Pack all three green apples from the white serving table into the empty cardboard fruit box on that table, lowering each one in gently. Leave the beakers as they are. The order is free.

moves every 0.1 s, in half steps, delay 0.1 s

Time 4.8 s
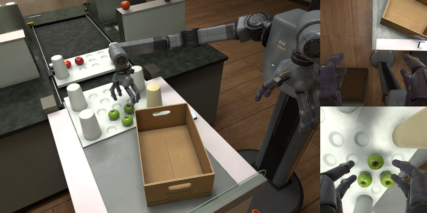C542 R449718519500600500586500449098t522441676i522559676m478559676r478441676e542655571 L600636398500600500451500587151t522588676i522412676m478412676r478588676e686613352

R506548500i500489500m500489500r500511500
R506558500t500509500i500488500m500488500r500512500
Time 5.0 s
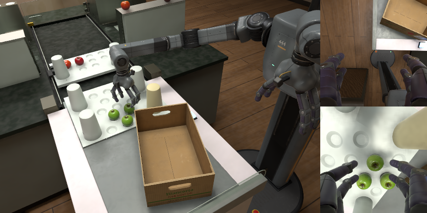C542 R450721519500600500586500449080t522451676i522551676m478551676r478449676e542656571 L600636398500600500451500587151t522588676i522412676m478412676r478588676e686613352

R504556499t500511500i500488500m500488500r500512500
R502544499t500512500i500488500m500488500r500512500
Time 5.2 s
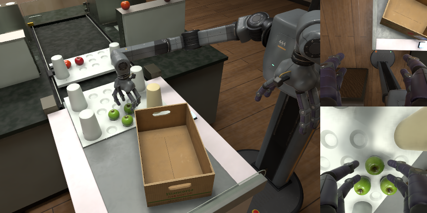C542 R450728519500600500586500449071t522455676i522545676m478545676r478455676e543658571 L600636398500600500451500587151t522588676i522412676m478412676r478588676e686613352

R502530501t500513500i500488500m500488500r500513500
R502518501t500504499i500494499m500494499r500506499
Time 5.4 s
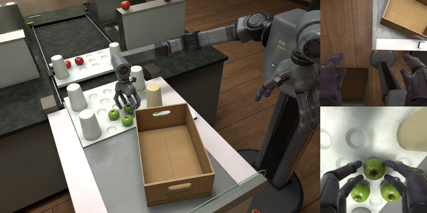C542 R451733518500600500586500449055t522463676i522537676m478537676r478463676e543660570 L600636398500600500451500587151t522588676i522412676m478412676r478588676e686613352

R500508500t500505498i500490497m500490497r500509497
Rt500509496i500485495m500483494r500514495
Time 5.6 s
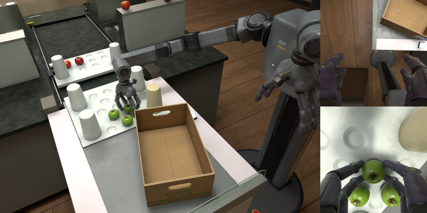C542 R451735518500600500586500449046t522468677i522533677m478533677r478468676e543660570 L600636398500600500451500587151t522588676i522412676m478412676r478588676e686613352

Rt500511496i500485495r500515495
Rt500510497i500487496m500485496 L500500500
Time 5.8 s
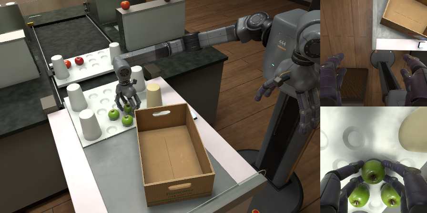C542 R451736518500600500586500449043t522468675i522531675m478531675r478469675e543661570 L600636398500600500451500587151t522588676i522412676m478412676r478588676e686613352

R500492500
R500484500
